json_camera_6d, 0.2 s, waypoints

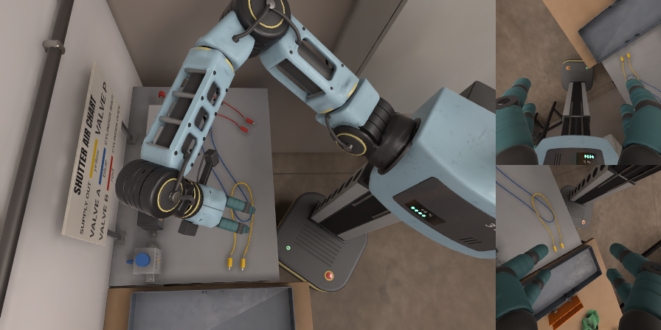R -42 93 593, 39 29 88, 87 20 -45, 73, tips 19 -44 129, 19 46 130, -19 46 130, -19 -46 130. L 216 298 419, -6 36 93, -83 -54 15, 112, tips 19 66 131, 19 -66 131, -19 -66 131, -19 66 131. Base. Camera 1847, 6 -36 -93
{"right": {"position": [-0.042, 0.093, 0.593], "rotation": [0.304, -0.937, 0.171, 0.871, 0.201, -0.449], "gripper": 0.073, "thumb": [0.019, -0.044, 0.129], "index": [0.019, 0.046, 0.130], "middle": [-0.019, 0.046, 0.130], "ring": [-0.019, -0.046, 0.130]}, "left": {"position": [0.216, 0.298, 0.419], "rotation": [-0.556, 0.764, -0.328, -0.829, -0.538, 0.151], "gripper": 0.112, "thumb": [0.019, 0.066, 0.131], "index": [0.019, -0.066, 0.131], "middle": [-0.019, -0.066, 0.131], "ring": [-0.019, 0.066, 0.131]}, "base": [0.000, 0.000, 0.000]}

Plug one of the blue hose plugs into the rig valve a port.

{"right": {"position": [-0.058, 0.135, 0.640], "rotation": [0.218, -0.927, 0.305, 0.749, -0.042, -0.662], "gripper": 0.045, "thumb": [0.019, -0.028, 0.112], "index": [0.019, 0.029, 0.112], "middle": [-0.019, 0.029, 0.112], "ring": [-0.019, -0.029, 0.112]}, "left": {"position": [0.218, 0.297, 0.418], "rotation": [-0.556, 0.764, -0.327, -0.829, -0.538, 0.151], "gripper": 0.112, "thumb": [0.019, 0.066, 0.131], "index": [0.019, -0.066, 0.131], "middle": [-0.019, -0.066, 0.131], "ring": [-0.019, 0.066, 0.131]}, "base": [0.000, 0.000, 0.000]}
